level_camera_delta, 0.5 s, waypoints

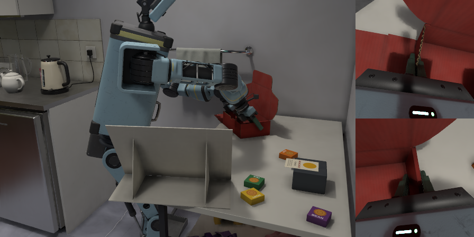R 390 593 1574, 61 79 -6, 26 -27 -93, 31. L 338 618 1795, 54 83 13, 23 1 -97, 2. Base. Camera 641, -1 32 95, 100 3 0

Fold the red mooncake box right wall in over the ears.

R504505496493498483515 L500502501501500499498 B500500500
